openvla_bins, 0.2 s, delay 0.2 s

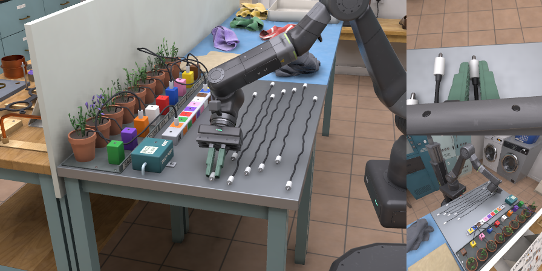R 25 92 1248, -18 90 -39, -96 -9 25, 12. Base. Camera 640, -3 -90 -43

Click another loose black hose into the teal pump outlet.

125 107 121 142 114 130 1 128 128 128
